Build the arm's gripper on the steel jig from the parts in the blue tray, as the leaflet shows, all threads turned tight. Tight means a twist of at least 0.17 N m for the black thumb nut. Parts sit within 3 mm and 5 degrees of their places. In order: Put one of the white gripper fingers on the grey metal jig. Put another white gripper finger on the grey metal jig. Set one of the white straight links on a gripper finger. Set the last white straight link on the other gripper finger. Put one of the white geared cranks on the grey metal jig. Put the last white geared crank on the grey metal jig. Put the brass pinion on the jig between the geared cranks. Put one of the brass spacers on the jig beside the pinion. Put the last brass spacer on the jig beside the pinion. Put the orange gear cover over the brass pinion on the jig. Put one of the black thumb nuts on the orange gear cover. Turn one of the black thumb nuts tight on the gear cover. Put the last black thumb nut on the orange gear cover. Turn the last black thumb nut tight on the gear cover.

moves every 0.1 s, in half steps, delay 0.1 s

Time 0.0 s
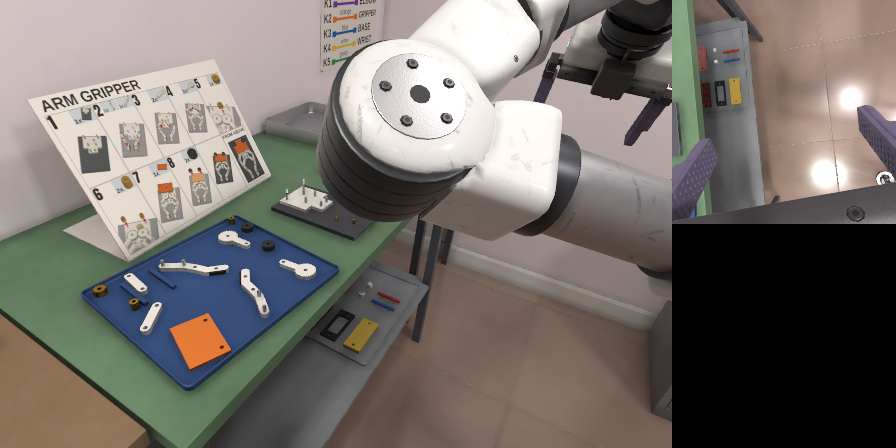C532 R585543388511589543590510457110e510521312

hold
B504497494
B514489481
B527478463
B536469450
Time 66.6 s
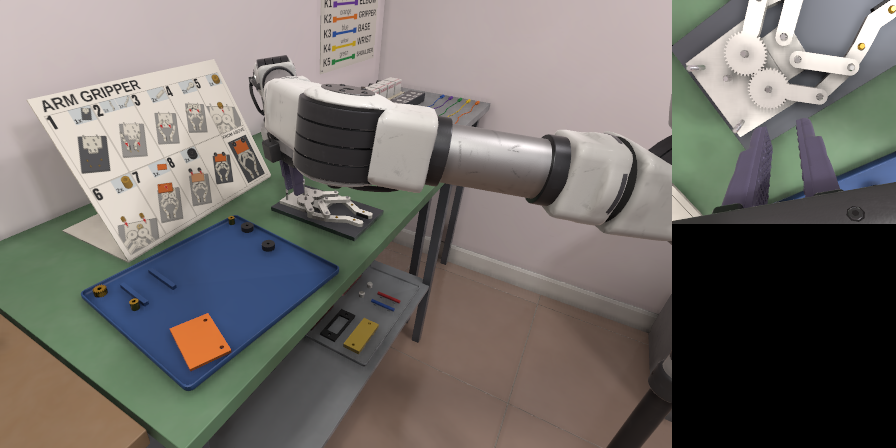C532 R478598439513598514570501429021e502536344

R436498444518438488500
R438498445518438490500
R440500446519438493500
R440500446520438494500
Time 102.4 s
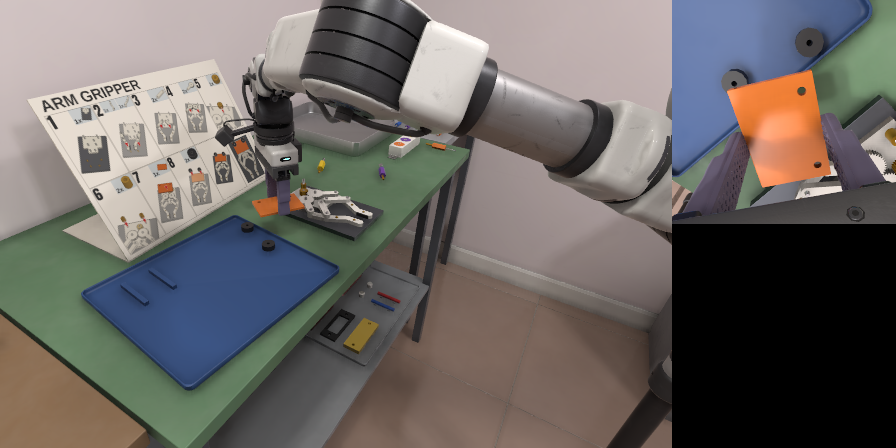C532 R476596426500600500451500587057e507515344

R522496576502460501500
R523496577499458502500
R524500580499460502500
R523504582500462500500
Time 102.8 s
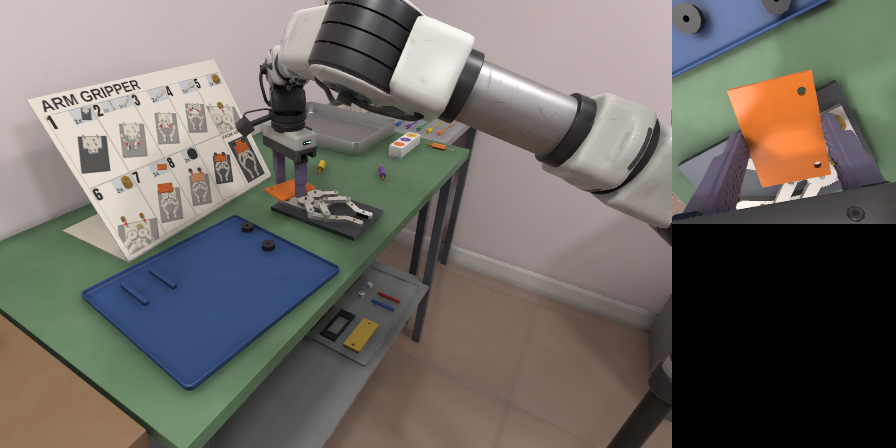C532 R481596442499600500429499570057e508515359

R519512573502466501500
R517518559502472501500
R511522538502482501500
R506522520500490500500
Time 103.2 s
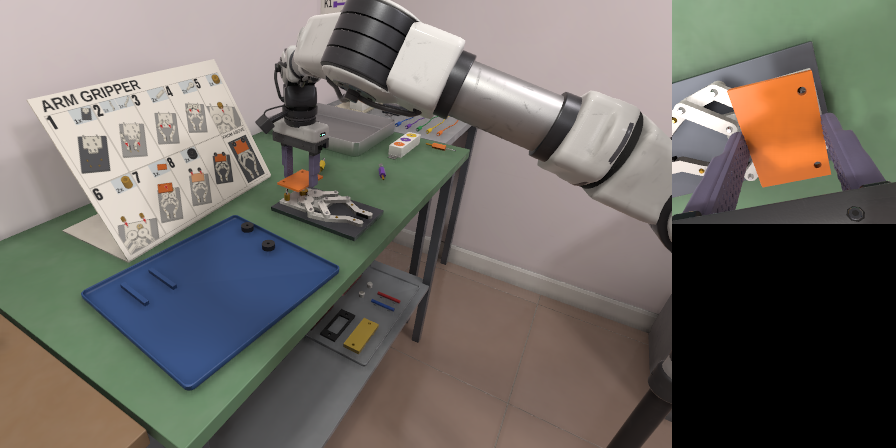C532 R484599454499600501416499554057e511519370

R501518506500494500500
hold
R500500500
hold
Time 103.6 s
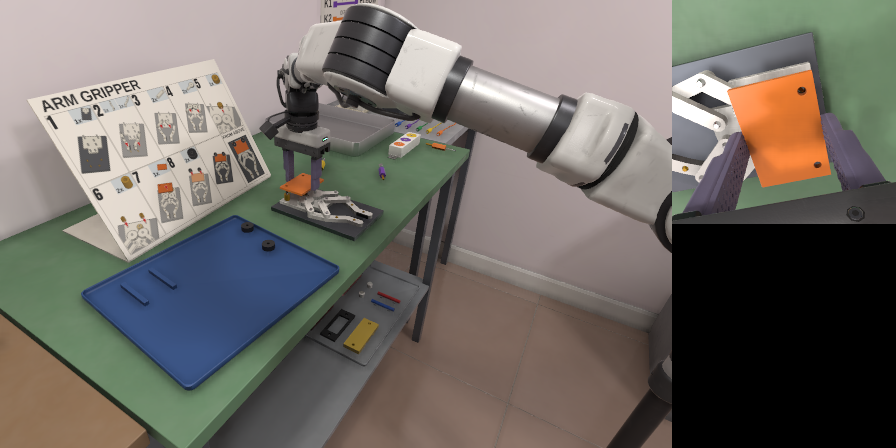C532 R484601455499600501415499552057e511520371

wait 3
R500500500
R500502500
R500506500500502500500
R500508500
R500510500
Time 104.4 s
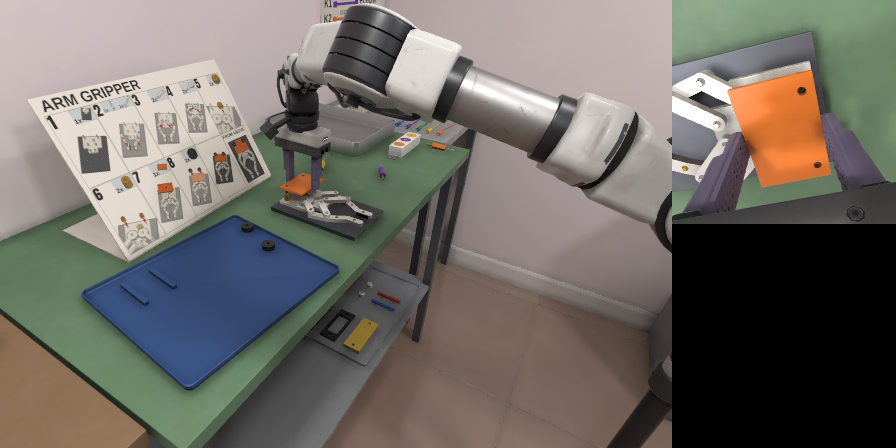C532 R484602455499600501415499553057e511521371

R500510500
R500510500
R500510500
R500510500
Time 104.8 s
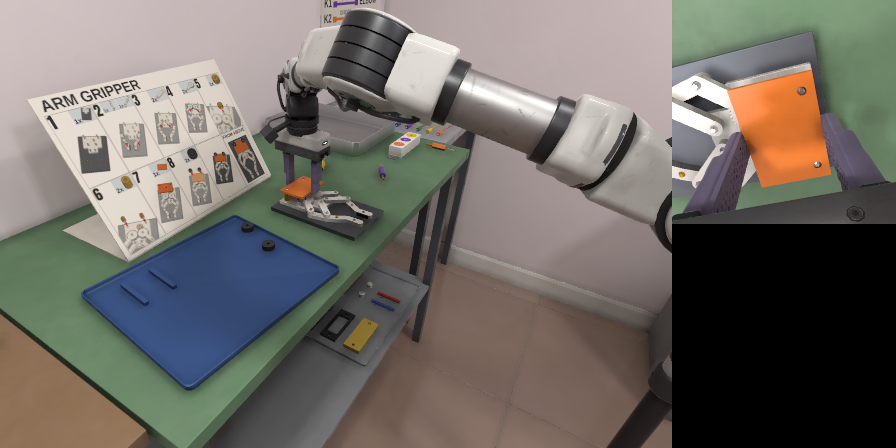C532 R484604455499600501415499553057e511522371

R500508500
R500506500
hold
hold
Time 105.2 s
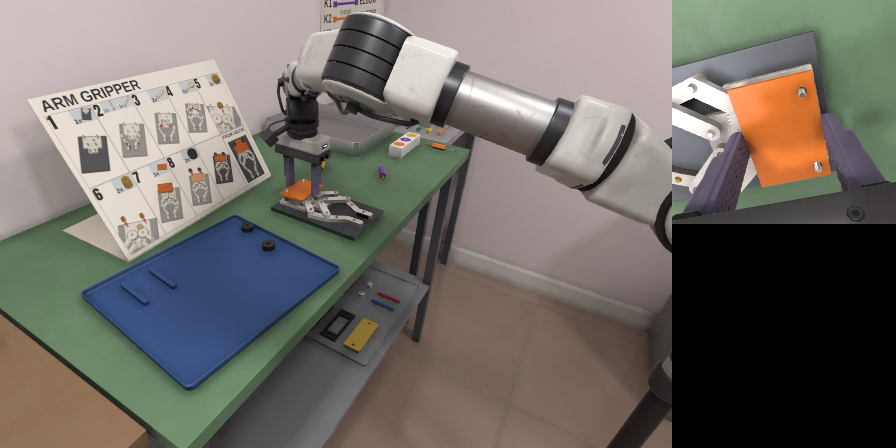C532 R484605455499600501415499553057e510522372

R500500500498500499510
R500500500498500499509
R500500500500500500500
hold
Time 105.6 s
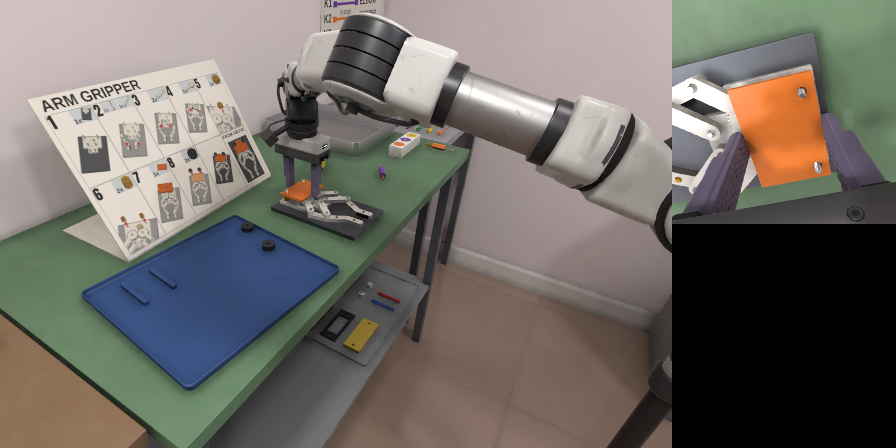C532 R484605455499600501415499553057e511523372

hold
hold
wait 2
R500482500
R496464495500500500475
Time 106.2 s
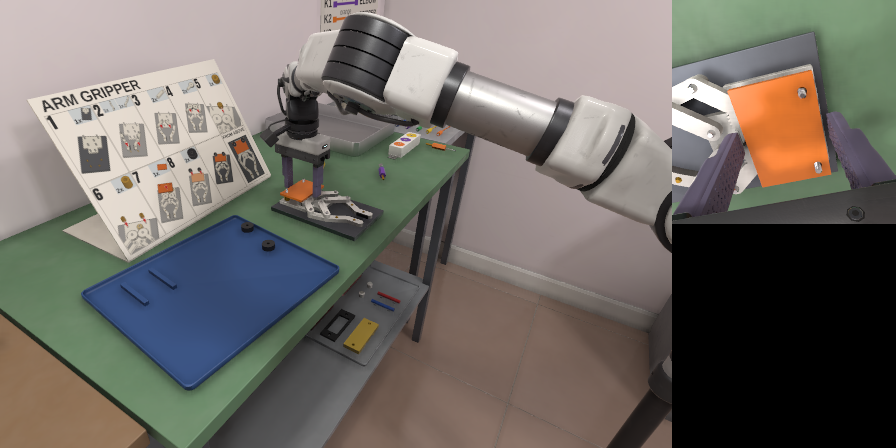C532 R484604455499600501415499553066e511522372

R479454474500504500500
R457460448500508500500
R436478427500510500500
R427498414500512500500
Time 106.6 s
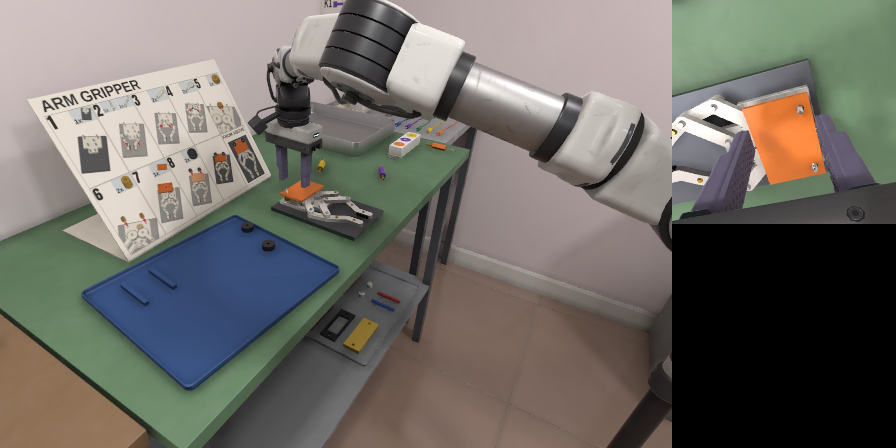C532 R477597447499600501418499557041e509518364

R425514410500514500500
R429522415500514500500
R441528430498510499500
R452532445500508500500
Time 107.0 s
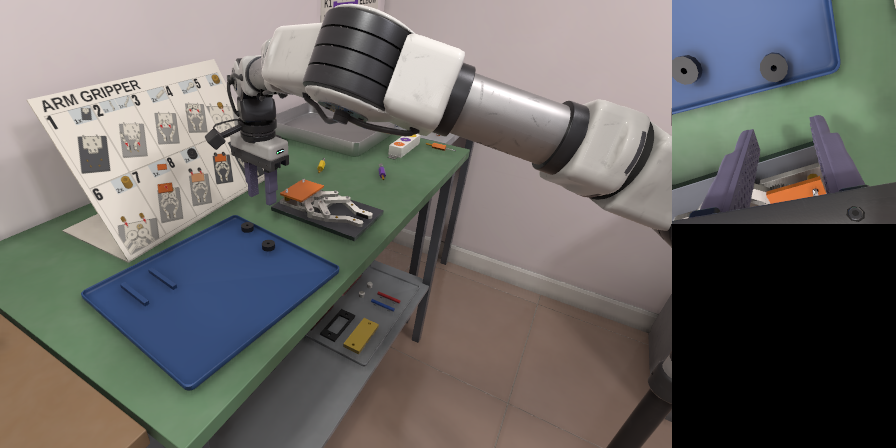C532 R463600430499600501423499564041e506521353

R470530466500506500500
R484528480
R496516495
hold
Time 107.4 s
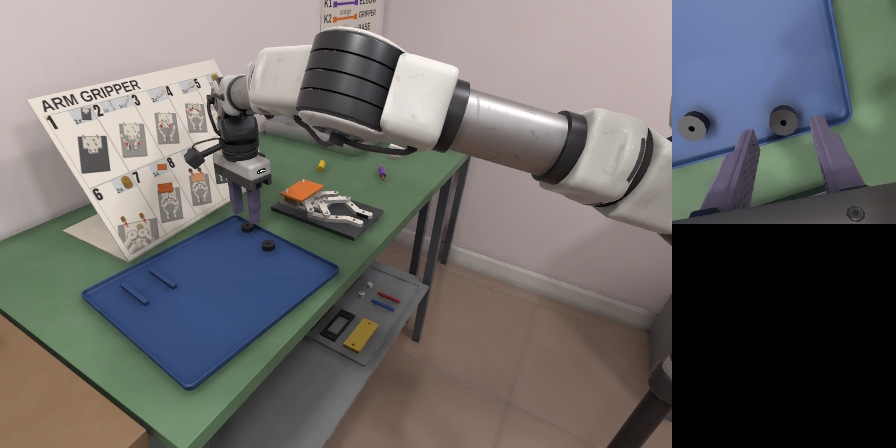C532 R459606425499600501425499566041e505524350

R500500500
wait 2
R500508500
R502516501
R502524501
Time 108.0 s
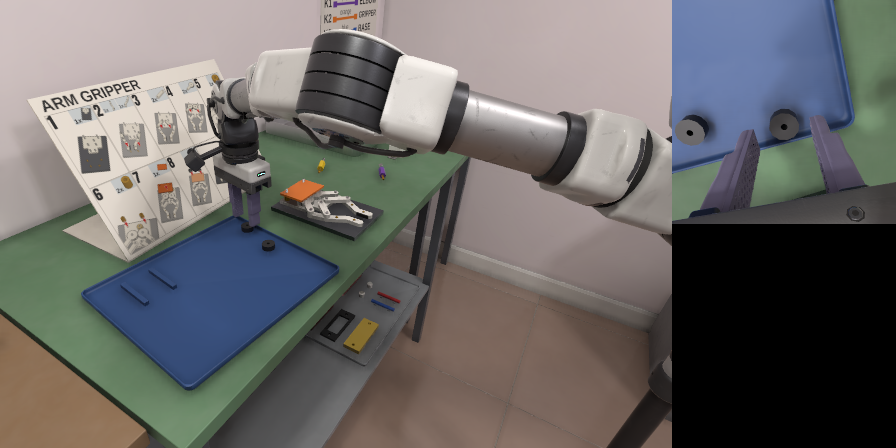C532 R459607425499600501425499566041e504525350

R502526501
R500524500
R500518500
hold
